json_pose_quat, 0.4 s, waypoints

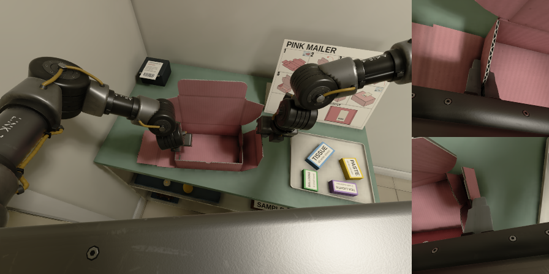R 450 -231 134, 30 7 -95, -13 -99 -11, 0. L 504 74 18, 41 -5 -91, -12 -99 0, 2. Base. Camera 112 -6 729, 50 -3 -87, -6 -100 0
{"right": {"position": [0.450, -0.231, 0.134], "rotation": [0.045, -0.986, 0.070, -0.147], "gripper": 0.000}, "left": {"position": [0.504, 0.074, 0.018], "rotation": [0.011, 0.975, -0.061, 0.213], "gripper": 0.002}, "base": [0.000, 0.000, 0.000]}

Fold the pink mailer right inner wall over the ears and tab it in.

{"right": {"position": [0.471, -0.163, 0.133], "rotation": [-0.006, -0.972, 0.063, -0.228]}, "left": {"position": [0.503, 0.074, 0.004], "rotation": [0.013, 0.972, -0.061, 0.225], "gripper": 0.000}}
